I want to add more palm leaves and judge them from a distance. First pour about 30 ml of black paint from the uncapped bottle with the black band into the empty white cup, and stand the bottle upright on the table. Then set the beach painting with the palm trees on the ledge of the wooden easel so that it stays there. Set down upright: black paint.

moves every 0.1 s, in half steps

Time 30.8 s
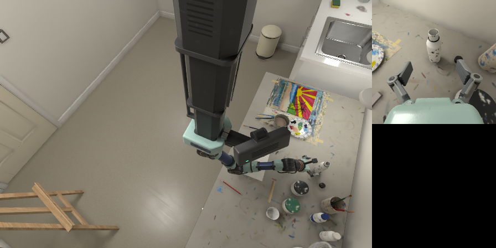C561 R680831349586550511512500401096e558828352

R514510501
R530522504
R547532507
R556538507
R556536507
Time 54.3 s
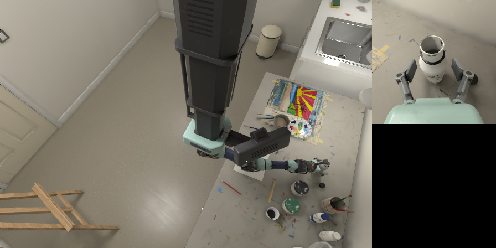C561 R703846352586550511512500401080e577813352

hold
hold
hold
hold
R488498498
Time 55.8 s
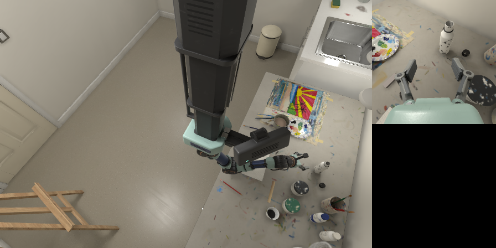C561 R666828357583553518522499402080e550832354

R414456534499486504500
R412456534499486504500
R412456534499486504500
R414458534501486504500
R416458532501486506500
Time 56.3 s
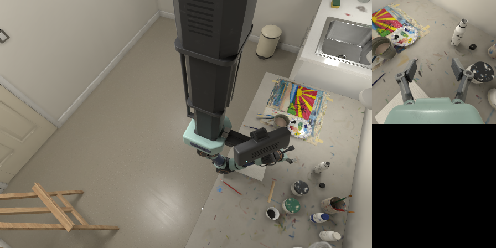C561 R643816365579555527533499405080e541836355

R420460531499486504500
R429466529499488504500
R447474522499490504500
R464480515500492502500
R482490509
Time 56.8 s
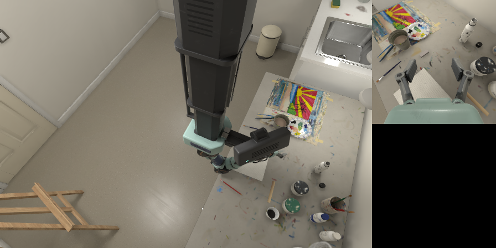C561 R626808372575557533541499409080e538836356

R493498503
hold
hold
hold
B499503499
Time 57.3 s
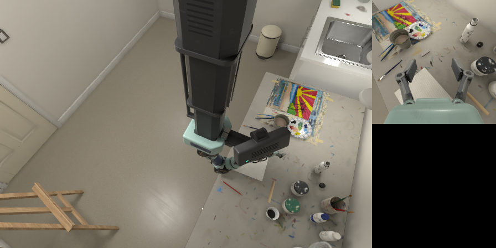C561 R625808372574557534542500409080e538836356

B497509496
B495518493
B493527489
B491535486
B490541483
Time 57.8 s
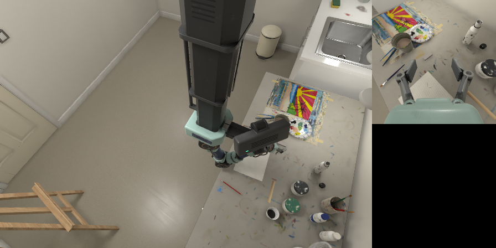C561 R629808380576557531539500408080e540836366

B488548481
B486554478
B485558477
B484563475
B483567473
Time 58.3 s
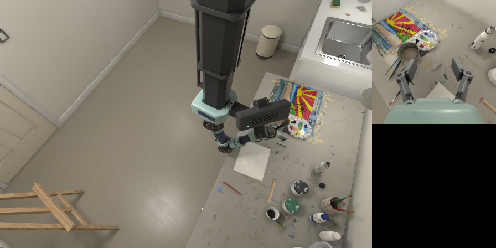C561 R638808401578557525531500405080e548836392

B483568472
B483569472
B483569473
B483569472
B483569472
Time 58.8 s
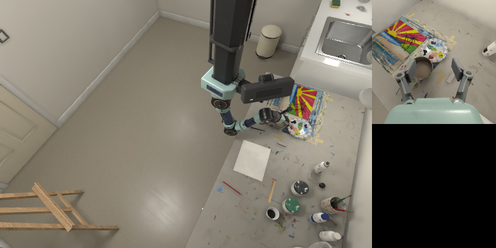C561 R652808425580557517521500402080e561836425

B484565474
B484562475
B486557477
B487552479
B488545482
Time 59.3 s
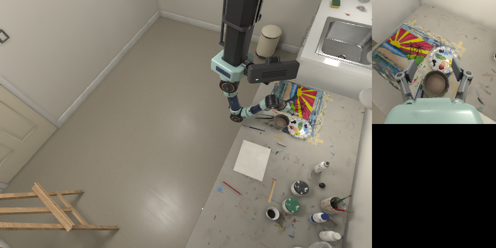C561 R666807444581557510512500401080e576836453

B490538485
B492531487
B494524490
B496515494
B498507497
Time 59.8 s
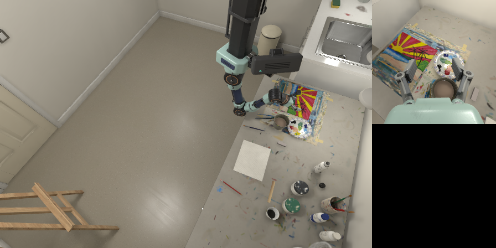C561 R672808451582557507508500400080e583836465

R498500498 B498504498
B494508496
B489515493
B484523489
B480530486
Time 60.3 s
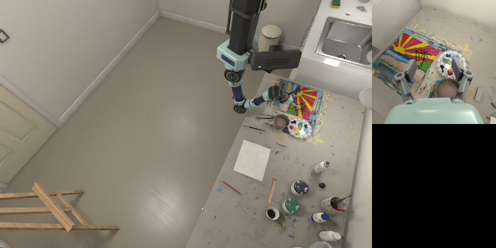C561 R673808456582557505506500400080e585836472

B475536483
B471542480
B468547477
B466552475
B464554474
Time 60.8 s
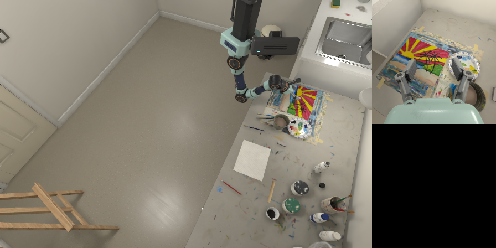C561 R678808476582557498498500400080e591836497

B462558472
B461558472
B459561471
B459561471
B460559472
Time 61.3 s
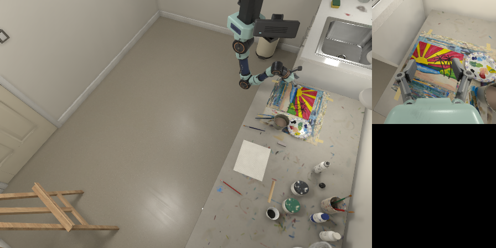C561 R688808501581557489487500401080e603836530

B462557472
B464554474
B465552475
B468547477
B472543479
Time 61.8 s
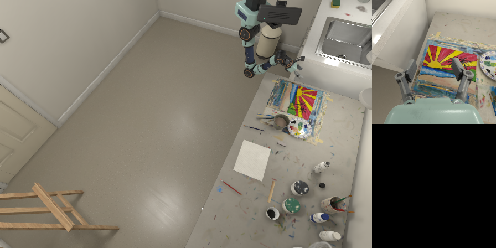C561 R698808521580557482478500402080e617836559

B476537482
B479531485
B483523489
B488516492
B494509495
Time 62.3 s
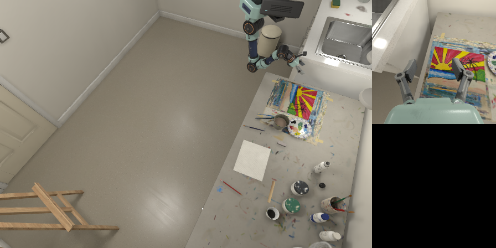C561 R703808530579557478474500403080e626836573

hold
hold
hold
hold
hold
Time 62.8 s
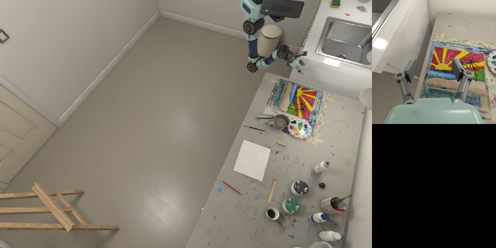C561 R704807530579557478474500404080e626836574

hold
R499516494503502507500
R501534486504502513500
R501554476506504520500
R500572467509506528500
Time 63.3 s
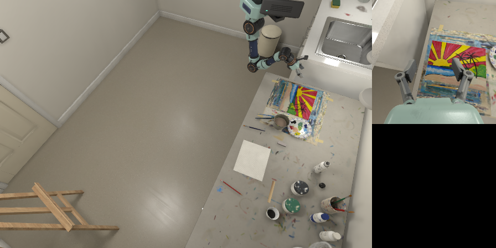C561 R704816526572567479471500404080e627836573

R499584463512506533500
R500592461511508535500
R500590461511508535500
R499590463511508535500
R500588461511508535500
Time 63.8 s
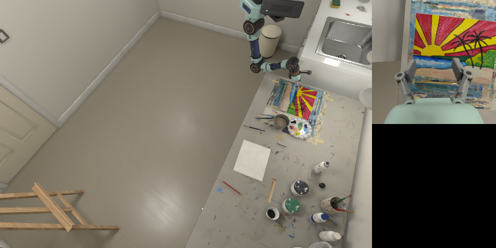C561 R704840516546587484465501406080e632834569

R499582465510506533500
R499572475506504524500
R499558485504504513500
R499548496
R498536498
